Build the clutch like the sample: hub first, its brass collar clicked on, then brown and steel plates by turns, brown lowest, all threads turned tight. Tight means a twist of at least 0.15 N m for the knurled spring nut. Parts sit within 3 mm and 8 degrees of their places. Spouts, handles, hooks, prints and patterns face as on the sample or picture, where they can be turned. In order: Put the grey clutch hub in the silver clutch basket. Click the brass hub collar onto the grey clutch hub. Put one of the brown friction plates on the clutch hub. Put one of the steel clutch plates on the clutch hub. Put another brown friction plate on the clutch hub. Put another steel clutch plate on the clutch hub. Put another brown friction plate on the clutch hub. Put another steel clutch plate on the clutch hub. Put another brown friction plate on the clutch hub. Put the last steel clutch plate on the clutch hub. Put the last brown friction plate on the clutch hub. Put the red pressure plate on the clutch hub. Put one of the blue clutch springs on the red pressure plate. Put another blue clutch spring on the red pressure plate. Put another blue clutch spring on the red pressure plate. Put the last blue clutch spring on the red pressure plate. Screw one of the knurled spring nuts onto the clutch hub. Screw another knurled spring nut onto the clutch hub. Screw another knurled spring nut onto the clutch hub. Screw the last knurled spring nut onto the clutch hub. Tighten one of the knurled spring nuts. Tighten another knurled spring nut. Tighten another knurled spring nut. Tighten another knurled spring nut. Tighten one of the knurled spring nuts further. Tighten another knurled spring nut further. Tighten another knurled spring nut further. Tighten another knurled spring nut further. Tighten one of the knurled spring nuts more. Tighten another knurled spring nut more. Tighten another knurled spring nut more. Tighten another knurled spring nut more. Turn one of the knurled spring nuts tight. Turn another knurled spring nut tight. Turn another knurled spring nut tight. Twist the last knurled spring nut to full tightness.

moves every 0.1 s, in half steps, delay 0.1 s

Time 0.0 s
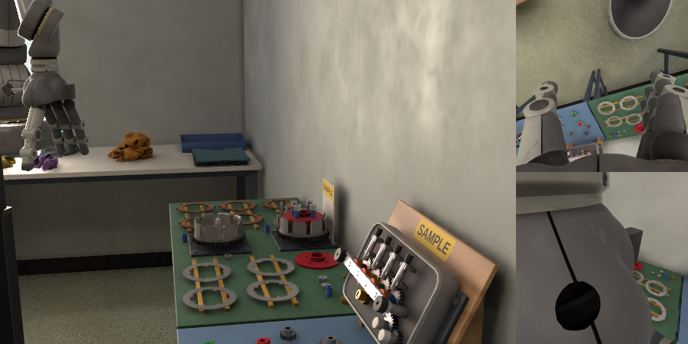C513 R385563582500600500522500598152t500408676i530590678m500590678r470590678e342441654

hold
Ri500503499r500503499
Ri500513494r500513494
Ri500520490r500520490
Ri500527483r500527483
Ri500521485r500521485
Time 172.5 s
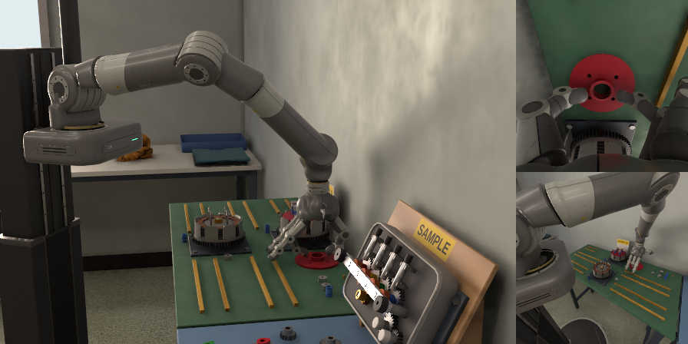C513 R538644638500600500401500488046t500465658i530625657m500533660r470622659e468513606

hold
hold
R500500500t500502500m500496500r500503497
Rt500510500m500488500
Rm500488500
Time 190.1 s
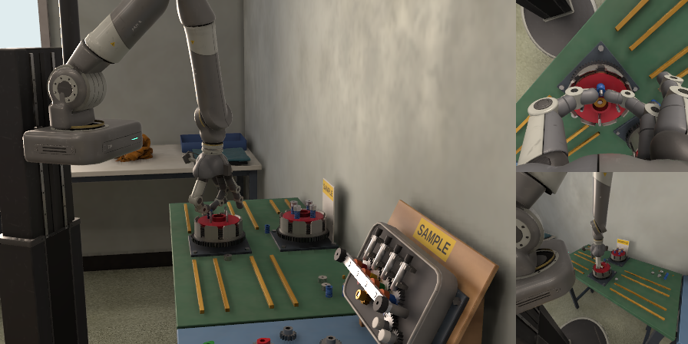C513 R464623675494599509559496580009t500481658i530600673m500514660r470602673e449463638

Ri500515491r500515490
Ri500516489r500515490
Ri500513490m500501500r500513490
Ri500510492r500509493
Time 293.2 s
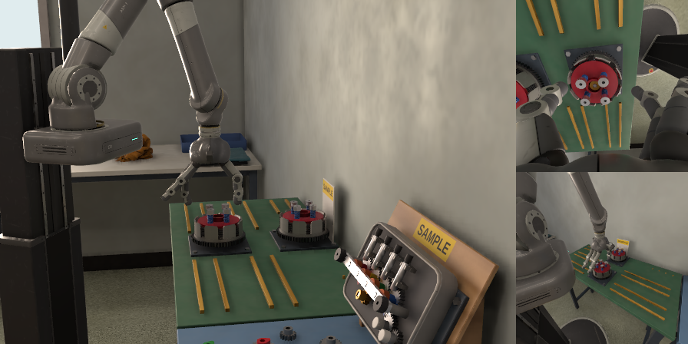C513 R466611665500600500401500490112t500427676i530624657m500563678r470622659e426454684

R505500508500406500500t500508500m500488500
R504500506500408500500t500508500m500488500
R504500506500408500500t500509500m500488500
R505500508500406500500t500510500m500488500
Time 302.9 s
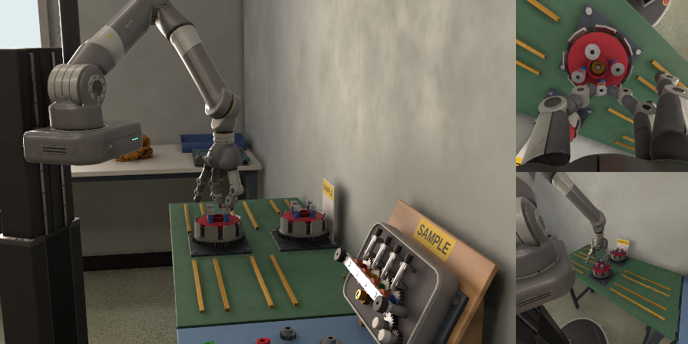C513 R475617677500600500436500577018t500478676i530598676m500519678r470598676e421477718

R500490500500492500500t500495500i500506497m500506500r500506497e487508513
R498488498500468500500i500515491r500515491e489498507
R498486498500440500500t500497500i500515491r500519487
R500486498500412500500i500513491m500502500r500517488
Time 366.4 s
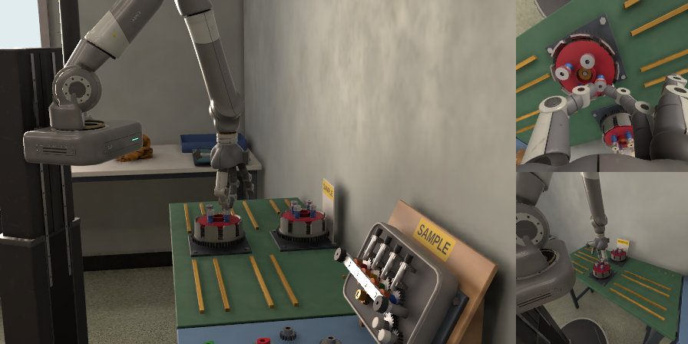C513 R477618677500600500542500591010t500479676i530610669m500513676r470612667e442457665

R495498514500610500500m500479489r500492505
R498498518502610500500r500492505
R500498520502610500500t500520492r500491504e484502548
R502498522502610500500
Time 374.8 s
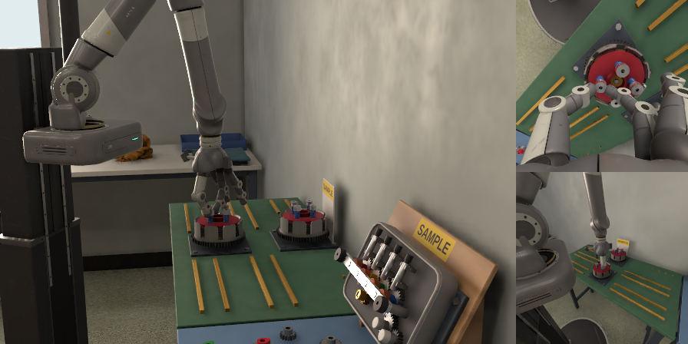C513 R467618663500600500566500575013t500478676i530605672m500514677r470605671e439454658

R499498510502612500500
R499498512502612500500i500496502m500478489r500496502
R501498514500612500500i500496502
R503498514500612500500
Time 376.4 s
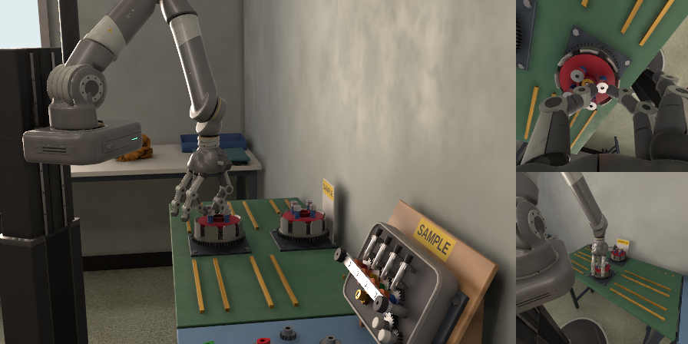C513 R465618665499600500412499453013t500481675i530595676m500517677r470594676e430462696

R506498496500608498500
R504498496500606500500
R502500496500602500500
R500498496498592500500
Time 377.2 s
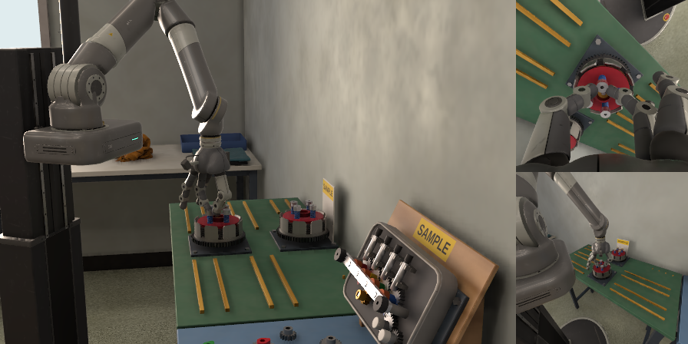C513 R467618665500600500432500573012t500481675i530594676m500517677r470594676e425473713

R496498498500500500500
hold
Rt500514494m500478490
R496498498500502500500t500506498m500490496
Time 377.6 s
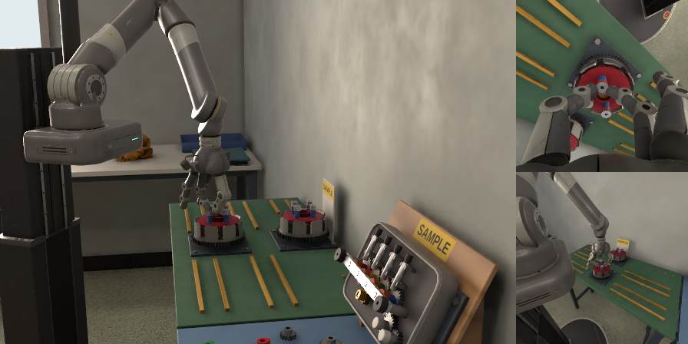C513 R467618665500600500432500574012t500481675i530594676m500517677r470594676e425473713

R496498498500504500500t500499500m500501500
R496498498500506500500t500499500m500502500
R496498500500506502500t500498500m500503500
R496496500t500497500m500503500e493504509
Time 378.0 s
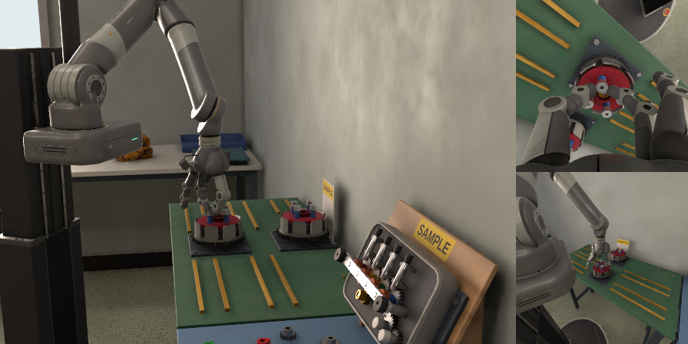C513 R466618665501600500435500576018t500478676i530594676m500519677r470594676e425473713

R498492498498496500500t500495499i500511494m500506500r500511495e490500505
R498488498500476500500t500494500i500520489r500517491
R500484500500450500500t500496500i500520488r500521488
R500484498500424500500i500517488m500502501r500518488
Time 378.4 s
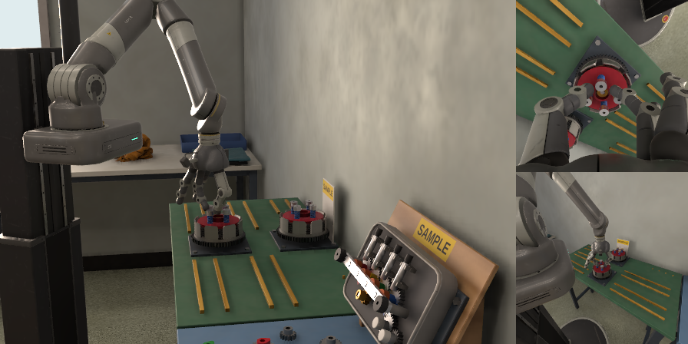C513 R466616665500600500426500567028t500473675i530609669m500524677r470607670e423472713

R500486500500402500500i500511491r500512490
R500492500500392500500i500508494r500507494
R500498500500390500500r500504496
R500500502500390500500i500502498
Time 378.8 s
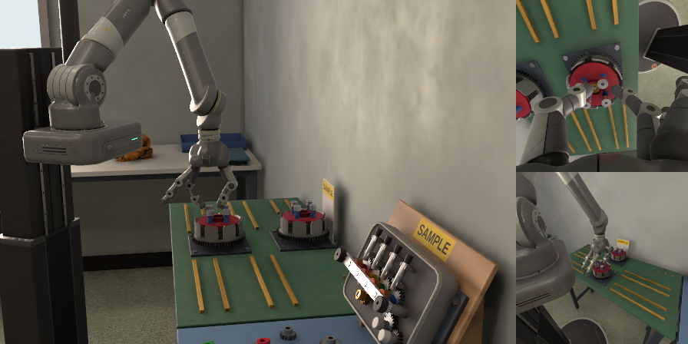C513 R466614665500600500400500498031t500472676i530623658m500526678r470623658e424463703

R500498506500390500500t500501500m500499500r500501499
R499498508500390500500t500502500i500501500m500496499
R499500508500390500500t500500501m500499500
R499500508500390500500t500501500
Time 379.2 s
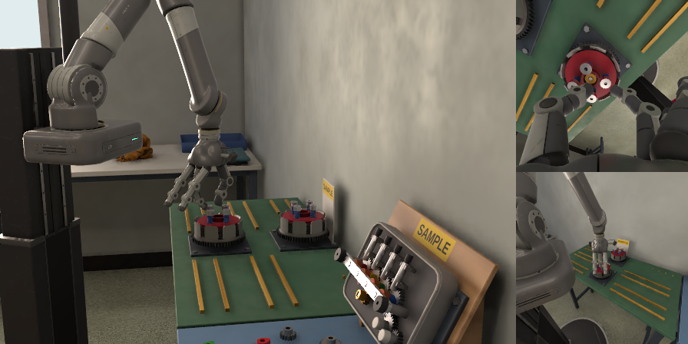C513 R466614666500600500437500423028t500473676i530624657m500524678r470624657e426457692

R499500510500392500500
R499500512500392500500t500501500
R499498512500390500500
R497498512500390500500
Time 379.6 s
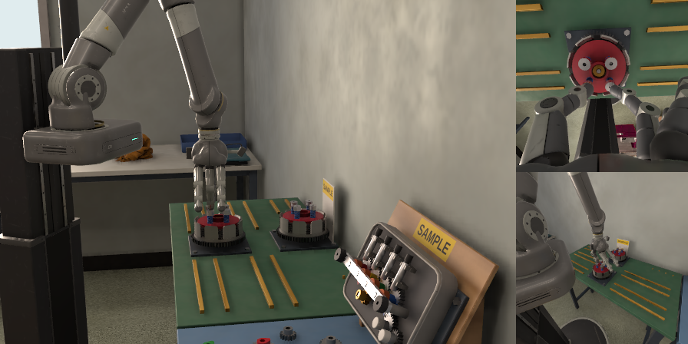C513 R466614668500600500517500401028t500473676i530624657m500524678r470624657e429454682

R497500514500390500500
R497500514500390500500
R499500514500392500500
R497500512500392502500
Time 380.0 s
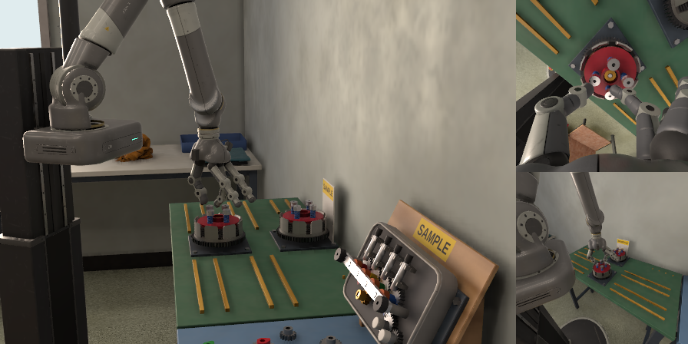C513 R465614672501600500586499449028t500473676i530624657m500524678r470624657e430452675

R497500510500392502500
R497500510500390500500
R497500510500390500500
R497498510500392500500
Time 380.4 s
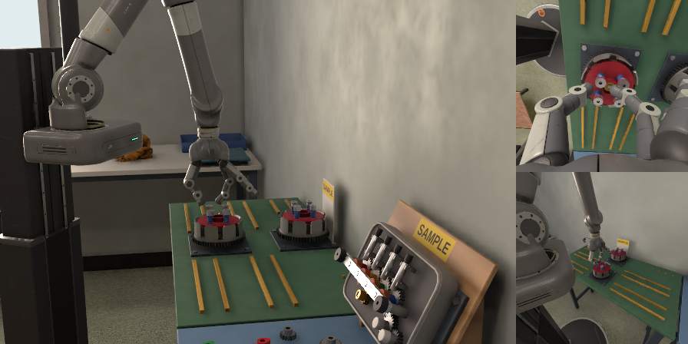C513 R464614674500600500595500531028t500473676i530624657m500524678r470624657e432451669

R499498508500392500500
R498500504500392500500e508500479
R498500502500392500500
R498500502500390500500
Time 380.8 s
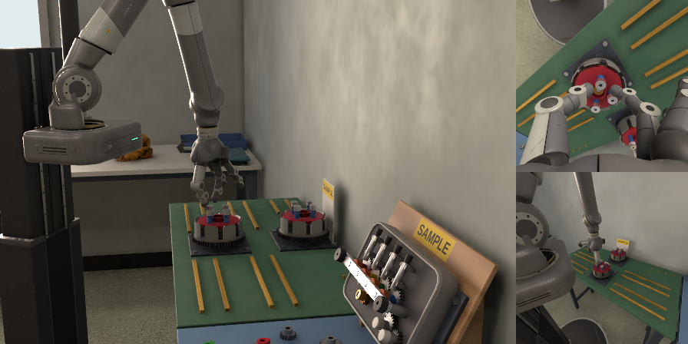C513 R464613676501600500539500592028t500473676i530624657m500524678r470624657e433451663

R500500500500390500500
R500506498498390500500
R500512498498392500500
R500518500500404500500
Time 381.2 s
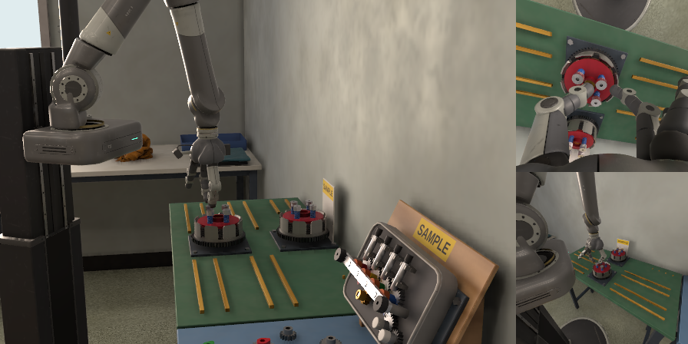C513 R464614676500600500455500590028t500473676i530624657m500524678r470624657e436452657

R500520500500424500500
R498514500500454500500
R500506500500482500500
hold
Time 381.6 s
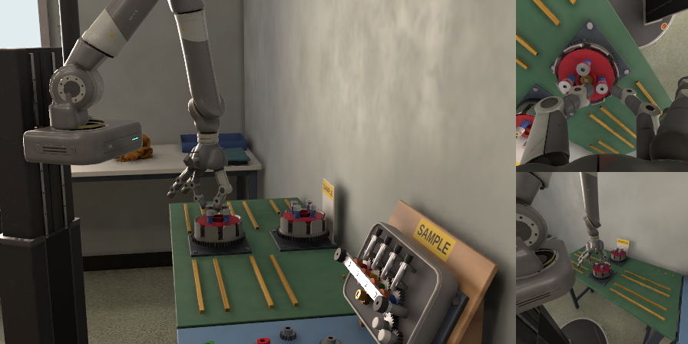C513 R464618676500600500418500558028t500473676i530624657m500524678r470624657e441455654

hold
R500498500t500502500m500498500
R498498502500504500500t500505500m500495500
Rt500505500m500495500
R500500500500508500500t500505500m500495500
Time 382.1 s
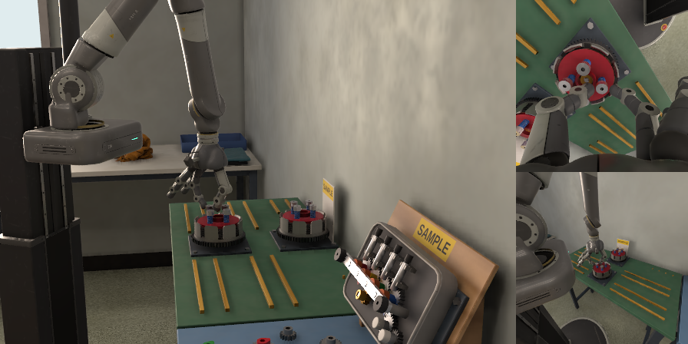C513 R464618676500600500419500558024t500475676i530624657m500523678r470624657e441455654

R500500500500532500500t500499500m500495500
R500500500500560500500t500503499m500496499r500499501
R500500500500586500500t500509496i500495504m500487494r500495505
R500500500500604500500t500517494i500493506m500478490r500493506
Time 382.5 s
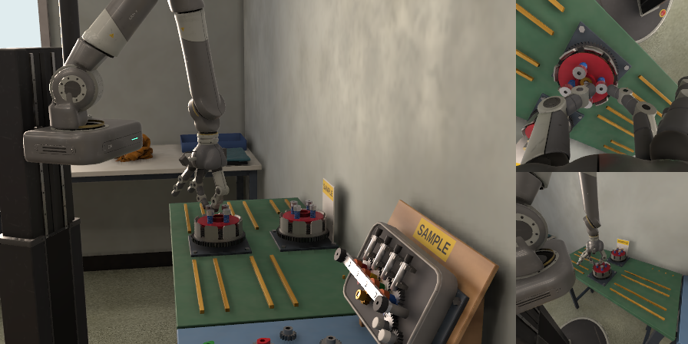C513 R464618676500600500436500577018t500477676i530624657m500518678r470624657e440454656

R500500500500612500500t500519492i500492506m500476488r500493506
R500498500500614500500i500492506m500476489r500492506
R498498500502614500500t500519493i500492506r500492506
R498498502502614500500i500492505r500492506
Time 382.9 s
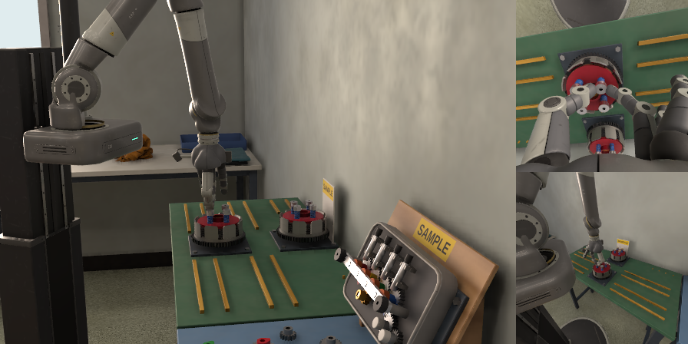C513 R464618676500600500515500599015t500478675i530616664m500516677r470616664e439454663

R498498502500614500500i500492505r500492505e487500535
R498498504500612500500t500518493i500492505r500493504
R498498504500612500500i500492505r500495503
R500500504502614500500i500492504r500494503
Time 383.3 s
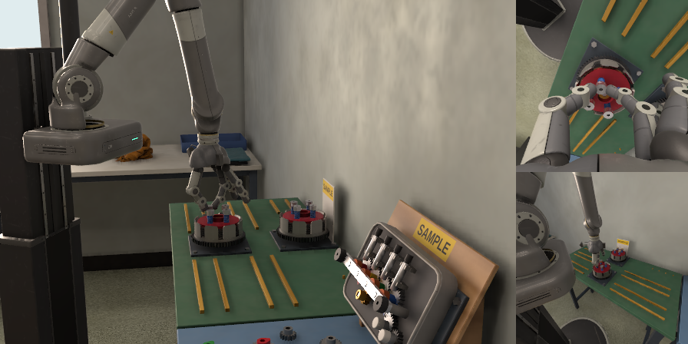C513 R464618675500600500580500560014t500479676i530607669m500516677r470607670e436454669

R500498506502614500500i500491504r500494503
R500498506500612500500
R500500506500614500500i500496502r500495502
R502498506500614500500
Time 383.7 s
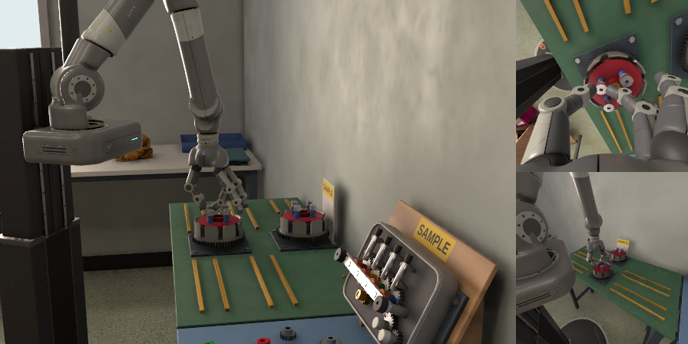C513 R464618675500600500597500476014t500479676i530597675m500516677r470600674e434454675

R502498506500612500500r500496502e480508548
R502500506500614498500
R502500506500614498500
R502500504502614500500
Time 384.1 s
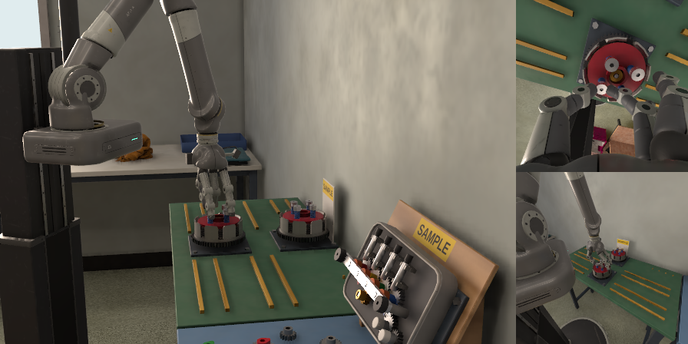C513 R463618675500600500533500405014t500480675i530595676m500517677r470595676e430456685

R504500504502614500500
R504500502500612500500
R502500502500614500500
R502500502500614500500e475526558
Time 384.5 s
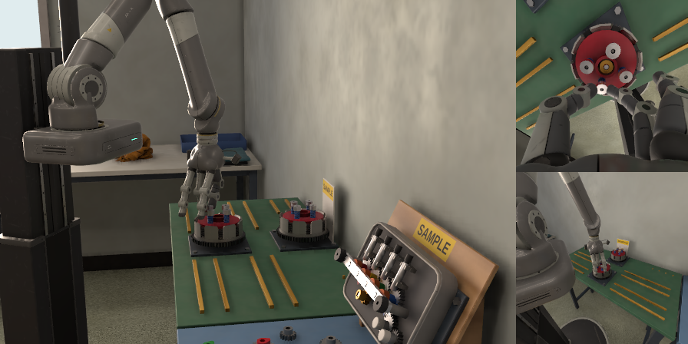C513 R463618676500600500448500415014t500480675i530594676m500517677r470595676e426459695

R502500500500612500500
R502500500498608500500
R502500500500606500500
R500500498500606500500
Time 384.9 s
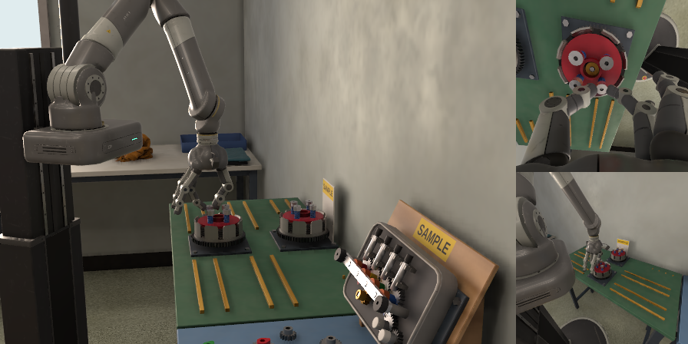C513 R464618676500600500401500484014t500480675i530594676m500517677r470595676e421465707

R500500498500594500500
R500500498500576500500
R498500498500548500500
R498500498498518500500
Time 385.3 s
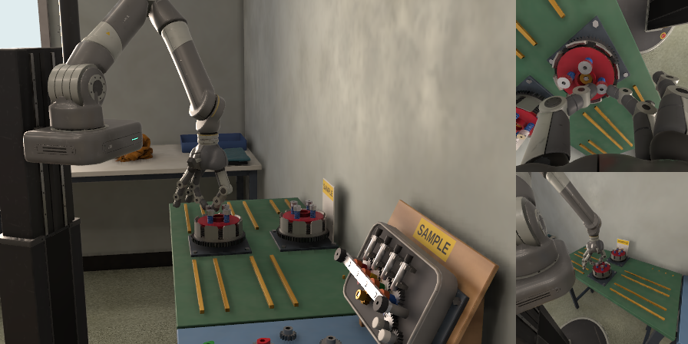C513 R464618676500600500415500553014t500480675i530594676m500517677r470595676e418471715

hold
R498500498500500500500
hold
Rt500515494m500477490
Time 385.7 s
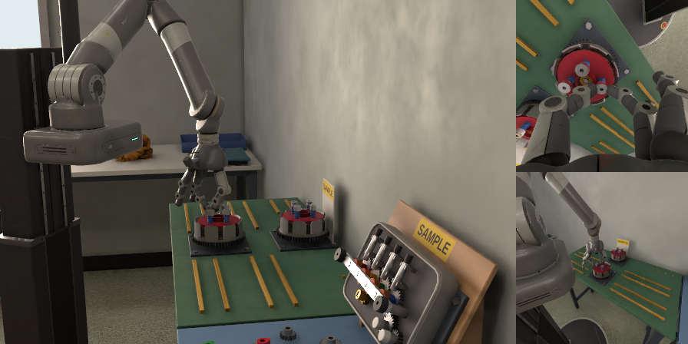C513 R464618676500600500420500560014t500480675i530594676m500517677r470595676e417472716

R498500498500502500500t500507497m500489496
R498498498500506500500t500499500m500500501
R498498498500506500500t500498500m500502500
R498498498500504500500t500498500m500503500
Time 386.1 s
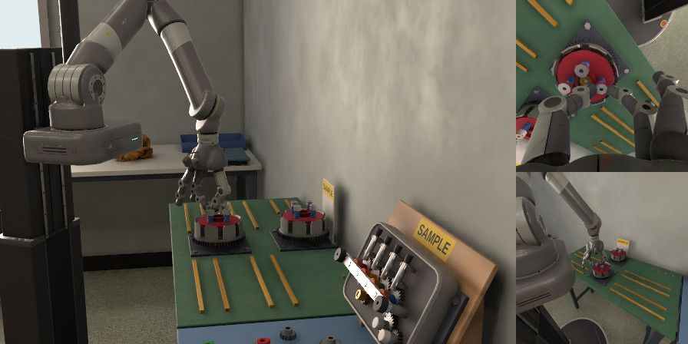C513 R464618676500600500422500562016t500478676i530594676m500518678r470595676e417472716

R498496500t500497500m500503499
R500494500500498500500t500495500i500511494m500506500r500511494
R500490500500476500500t500495500i500520489r500517491
R500484500500448500500t500497500i500520488r500519489
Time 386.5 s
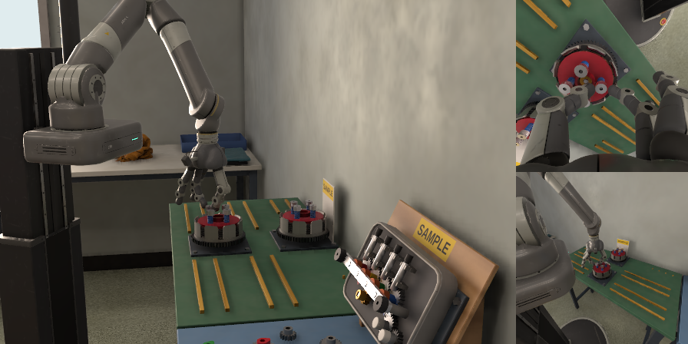C513 R464617676500600500423500563024t500475676i530597675m500522678r470597675e416471716

R500484498500420500500i500514490r500516489
R500488498498400500500i500511492r500511491
R500492498500390500500r500509492
R502496498500386500500i500506496
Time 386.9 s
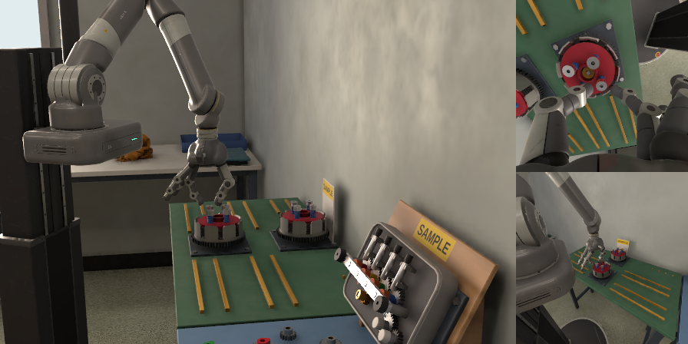C513 R464614676500600500401500511030t500472676i530618662m500526678r470618662e417464708

R506498496500386500500r500504497
R508500495500388500500t500501500i500501499m500499500
R509500493500388500500t500503499m500496499r500499501
R511500491500386500500t500501500m500499500r500499500
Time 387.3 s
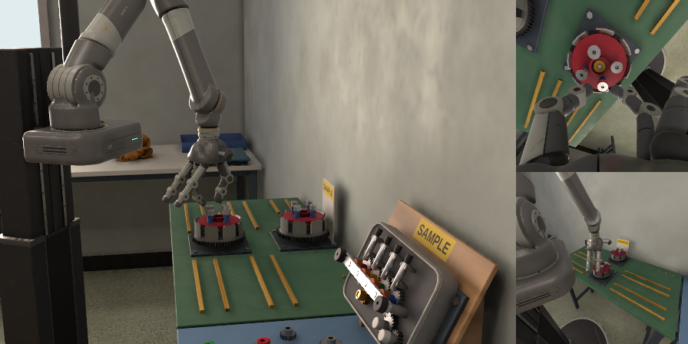C513 R465614675500600500428500430030t500472676i530623659m500526678r470625656e422458696

R513500489500386500500i500503497
R513498489500388500500
R515498491500388500500
R515500489500388500500r500501500
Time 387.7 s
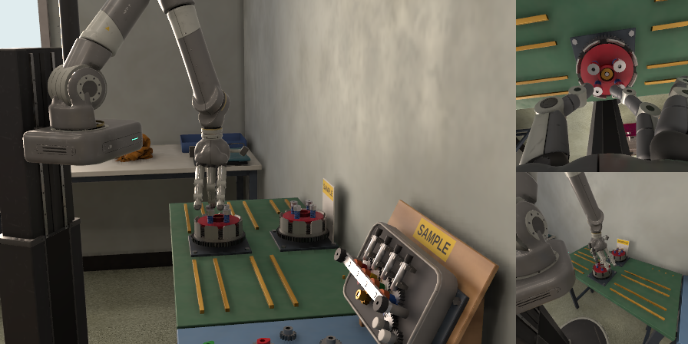C513 R467614673500600500509500400028t500473676i530622659m500524678r470624657e428454684

R515500487500388500500
R517498489500388500500
R517498489500388500500
R515500489500388500500
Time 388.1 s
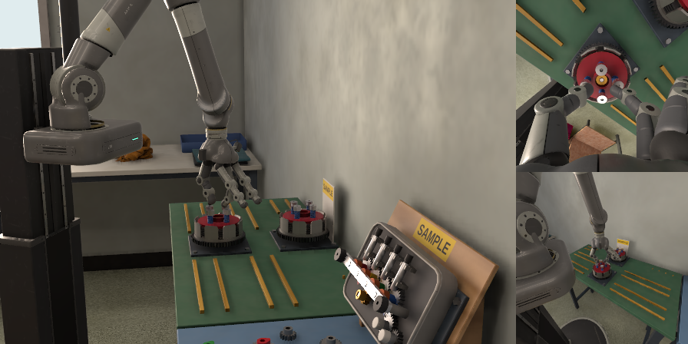C513 R471614670500600500582499443028t500473676i530622659m500524678r470625656e433453674

R513500489500388500500
R513500489500388500500
R513500489500390500500e513502467
R511500491498388500500e513504467
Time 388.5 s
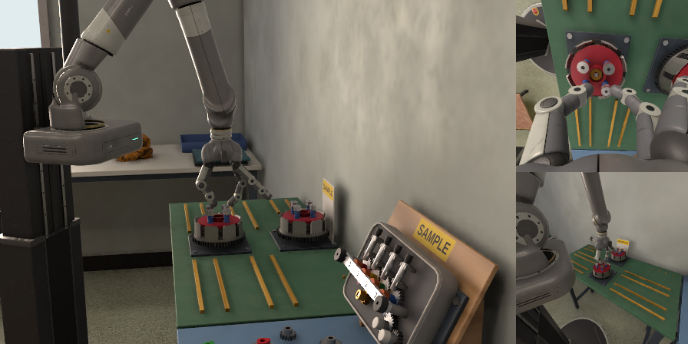C513 R474614668500600500596500527028t500473676i530622659m500524678r470625657e436453663

R509500493498388500500e511504461
R507500493500388500500e511504459
R505500494500388500500e509504461
R504500496500388500500
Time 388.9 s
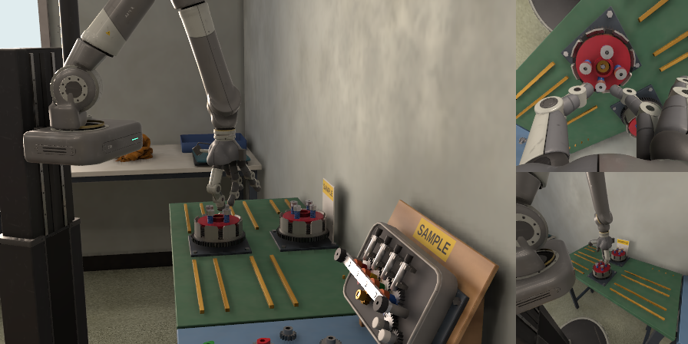C513 R477614666500600500541500591028t500473676i530622659m500524678r470625657e439453655

R502500498500388500500
R500500500500388500500
R498504500500388500500
R500512500500388500500
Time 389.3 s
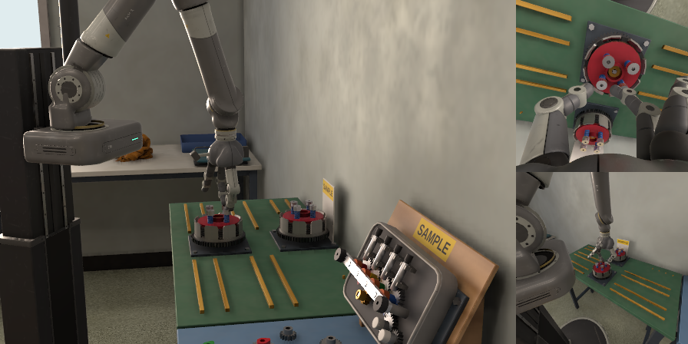C513 R477614666500600500455500589028t500473676i530622659m500524678r470625657e441454646

R500518500500402500500
R500522498500422500500
R498516500500452500500
R500506500500482500500
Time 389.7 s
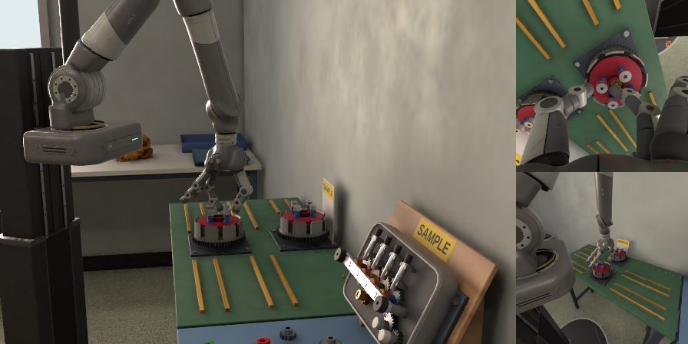C513 R477617666500600500406500535028t500473676i530622659m500524678r470625657e445458639

R500500500
hold
hold
hold
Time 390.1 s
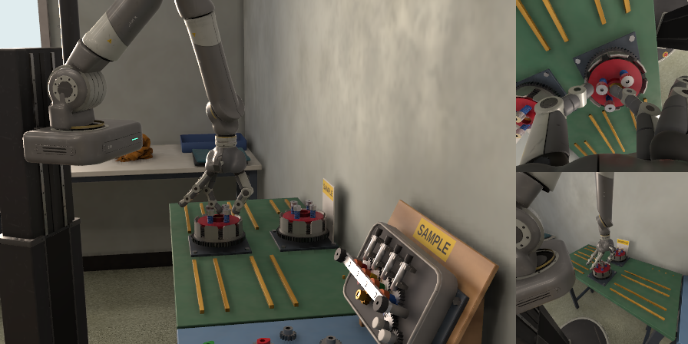C513 R477618666500600500404500527028t500473676i530622659m500524678r470625657e446459639

hold
Rt500506500i500502498m500495500
Rt500510500
Rt500505500m500495500
Rt500505500i500503497m500495500
Rt500502499m500498499
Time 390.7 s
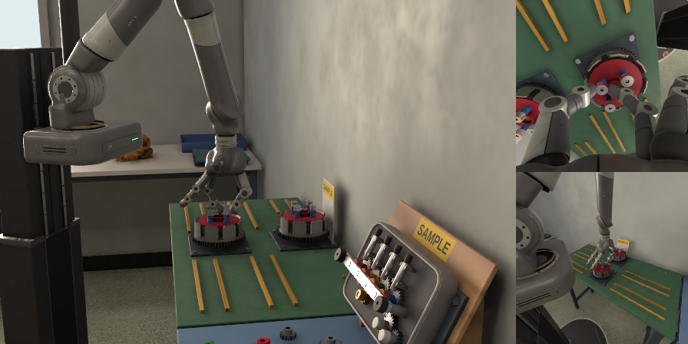C513 R477618666500600500404500527018t500479676i530621660m500520678r470625657e445459639

Rt500510496i500501499m500486494r500497502
Rt500518492i500498502m500474488r500494505
Rt500523490i500494505m500467484r500493506
Ri500492506m500468484r500492506
Rt500522490i500492506r500492506
Ri500494504r500492506
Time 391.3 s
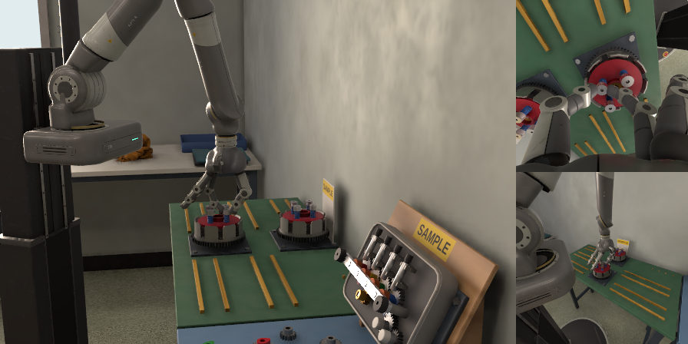C513 R477618666500600500404500527014t500480675i530615665m500518677r470617663e446459639

Ri500494504r500492505
Ri500495503r500492505
Ri500495503r500492505
Ri500496502r500492504
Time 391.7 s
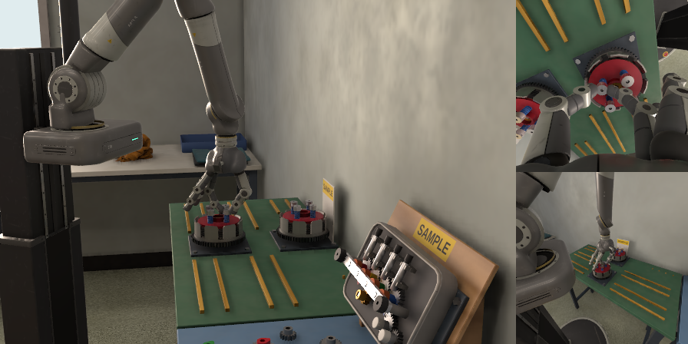C513 R477618666500600500404500527014t500480675i530608670m500518677r470607670e446459639

R498498500i500496502
Ri500496502r500496502
Ri500495502r500495502
hold
Ri500496502
